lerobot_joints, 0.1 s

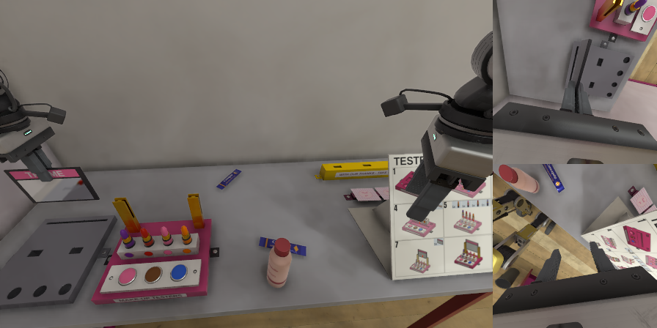R joints 88 77 -66 126 -77 108 -1, 320 -310 252, 0 0 -100, 79 -62 0, 56. L joints 106 50 -110 64 -77 88 99, 534 400 196, 0 -1 -100, -100 5 0, 4. Torso joints 406. Base. Camera 126 -10 494, 79 -9 -60, -12 -99 0
{"right_j1.pos": 88.5, "right_j2.pos": 77.3, "right_j3.pos": -65.8, "right_j4.pos": 126.0, "right_j5.pos": -76.5, "right_j6.pos": 108.4, "right_j7.pos": -1.0, "right_grip.pos": 51, "left_j1.pos": 106.1, "left_j2.pos": 50.5, "left_j3.pos": -109.7, "left_j4.pos": 64.0, "left_j5.pos": -77.5, "left_j6.pos": 87.9, "left_j7.pos": 99.0, "left_grip.pos": 3, "t1.pos": 406.2, "forward.pos": 0.0, "left.pos": 0.0, "turn_left.pos": 0.0}

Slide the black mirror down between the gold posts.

{"right_j1.pos": 88.5, "right_j2.pos": 77.3, "right_j3.pos": -65.8, "right_j4.pos": 126.0, "right_j5.pos": -76.5, "right_j6.pos": 108.4, "right_j7.pos": -1.0, "right_grip.pos": 51, "left_j1.pos": 110.0, "left_j2.pos": 49.5, "left_j3.pos": -108.3, "left_j4.pos": 69.1, "left_j5.pos": -76.6, "left_j6.pos": 91.9, "left_j7.pos": 105.2, "left_grip.pos": 0, "t1.pos": 406.1, "forward.pos": 0.0, "left.pos": 0.0, "turn_left.pos": 0.0}
